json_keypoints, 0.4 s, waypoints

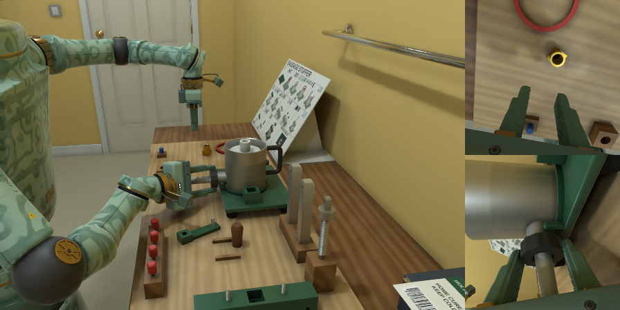R 540 1 67, 84 51 -17, 0 -31 -95, 46. L 520 300 114, -1 0 -100, -1 -100 0, 30. Base. Camera 471 -819 485, 14 91 -39, 99 -15 -1
{"right": {"points": [438.6, -61.0, 87.6, 539.6, 10.9, 98.9, 539.6, -9.7, 36.0]}, "left": {"points": [520.6, 299.5, 233.5, 519.6, 274.4, 113.5, 520.2, 324.7, 113.5]}, "base": [0.0, 0.0, 0.000]}

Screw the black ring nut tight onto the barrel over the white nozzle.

{"right": {"points": [438.6, -63.2, 84.4, 539.7, 9.0, 104.7, 539.8, -10.7, 30.8]}, "left": {"points": [520.7, 299.7, 233.4, 519.7, 274.7, 113.3, 520.2, 325.0, 113.4]}, "base": [0.0, -0.1, 0.000]}
